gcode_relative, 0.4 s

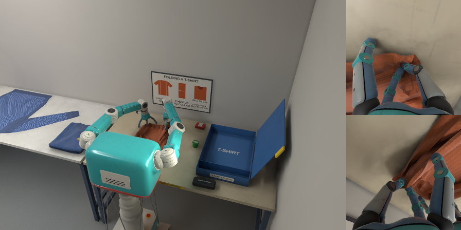R 631 -85 83, 10 0 -99, 1 100 0, 0, tips 0 -3 125, 75 0 122, 0 9 124, -76 0 122. L 634 104 21, 6 -11 -99, 88 48 0, 0, tips 0 6 125, 76 0 122, 0 -6 123, -75 0 122. Base. Camera -1098 -682 1456, 78 25 -58, 30 -95 -1

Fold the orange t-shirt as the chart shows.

T1 G91 G1 X5.3 Y-38.6 Z3.8 A0.0 B0.0 C0.0 S0.3
T2 G91 G1 X1.3 Y-8.4 Z0.0
